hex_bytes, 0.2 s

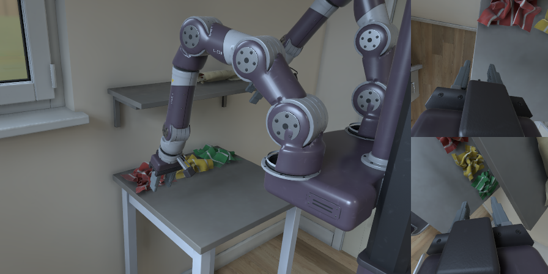R 183 289 1232, -44 83 35, -17 -45 88, 51. L -118 533 980, -23 93 29, 79 0 62, 42. Base. Camera 1407, 2 35 94, 100 -5 0

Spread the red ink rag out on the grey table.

82D6BB92F8398139207FF8447F78327F282A8278E0800800800
